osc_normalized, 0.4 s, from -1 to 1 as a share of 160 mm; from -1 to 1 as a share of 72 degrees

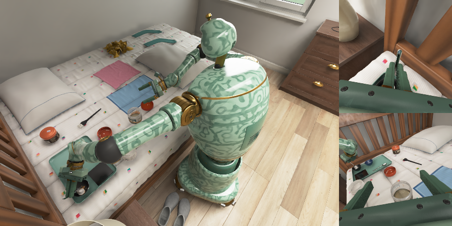R 502 213 211, 35 88 -32, 93 -37 0, 110. L 282 779 102, -48 62 -62, 79 61 0, 7. Base. Camera -158 587 923, 48 -44 -76, -65 -76 2

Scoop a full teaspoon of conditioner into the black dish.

[0.000, 0.000, 0.000, 0.000, 0.000, 0.000, -1.00, 0.022, 0.051, -0.048, -0.056, -0.041, 0.002, 1.00, 0.000, 0.000, 0.000]
